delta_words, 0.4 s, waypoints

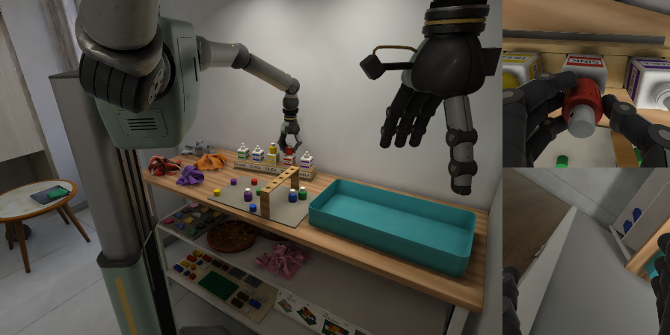R 226 159 371, 0 100 0, 0 0 100, 126, tips 0 -75 145, 23 74 147, 0 74 147, -23 74 147. L 168 532 1392, -1 100 0, 88 0 -48, 31, tips 0 22 145, 23 -18 146, 0 -27 147, -23 -18 145. Base. Camera 670, -2 41 91, 100 5 0

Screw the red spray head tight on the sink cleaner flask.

R right 0 tipaway 0 L right 0 cw 1 open 4t500502500i500498499m500496500r500498500 B500500500
